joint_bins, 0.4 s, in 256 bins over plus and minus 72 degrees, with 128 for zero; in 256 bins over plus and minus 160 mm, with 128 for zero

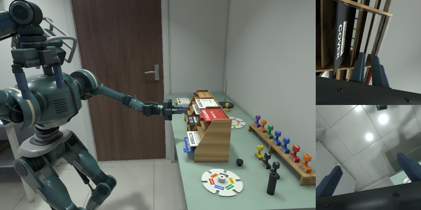R joints -8 136 37 88 -42 109 -154, 356 -323 448, 0 0 -100, 0 100 0, 110. L joints 46 41 -54 99 -26 -64 -9, 653 283 183, 95 30 -2, 2 1 100, 14. Torso joints 323. Base. Camera 878 -765 594, -33 88 -33, 94 33 -4

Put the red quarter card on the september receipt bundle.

128 128 128 128 128 128 128 255 141 100 122 107 122 121 123 32 128 128 128 128
